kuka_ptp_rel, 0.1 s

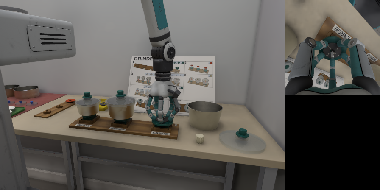R joints 36 53 107 -1 19 -107, 446 -282 61, 0 0 -100, 31 95 0, 51, tips 0 -33 146, 32 -10 147, 19 27 146, -20 27 147, -32 -10 147. Torso joints 834. Base. Camera -237 -368 346, 93 23 -27, 24 -97 -1

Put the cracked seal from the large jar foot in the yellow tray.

GRIP(40.7)
SET_thumb({thumb_x 0.0, thumb_y 1.3, thumb_z 0.0})
SET_index({index_x -2.7, index_y 1.1, index_z 0.2})
SET_ring({ring_x 1.3, ring_y -1.8, ring_z 0.1})
